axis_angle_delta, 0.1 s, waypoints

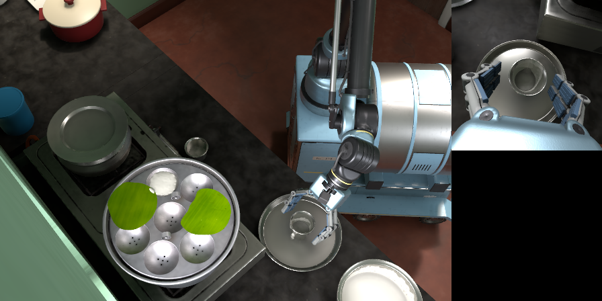R 378 619 57, 46 43 -77, 68 -73 0, 106. Camera 533 1147 1317, 5 -51 -86, -100 -6 -2

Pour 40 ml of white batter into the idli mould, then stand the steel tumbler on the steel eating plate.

position: -1.9 -1.6 3.4; rotation: 0.94 -0.18 0.27 0.2
